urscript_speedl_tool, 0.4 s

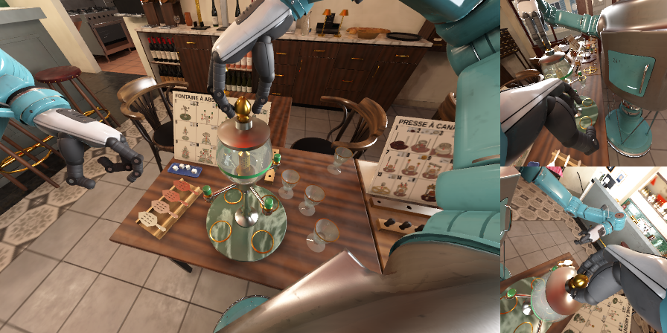R -12 143 266, 1 100 0, -100 1 -9, 29, tips 15 25 124, 23 68 125, 6 69 126. L -249 246 178, 9 88 -47, -98 -1 -21, 34, tips 15 -13 111, 16 -81 111, 6 -43 74. Base. Camera 573, 0 74 67, 100 0 0

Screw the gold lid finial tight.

speedl(in_tool([0.000, 0.000, 0.001, 0.00, -0.02, -1.91]), a=5) # right
rq_move(184) # right
set_thumb([0.000, 0.004, 0.000]) # right
set_index([0.000, -0.002, 0.000]) # right
set_middle([0.000, -0.003, 0.000]) # right
speedl(in_tool([0.000, 0.000, 0.000, 0.00, 0.00, 0.00]), a=5) # left
rq_move(164) # left
set_thumb([0.000, 0.000, 0.000]) # left
set_index([0.000, 0.000, 0.000]) # left
set_middle([0.000, 0.000, 0.000]) # left
set_base([0.000, 0.000, 0.000])
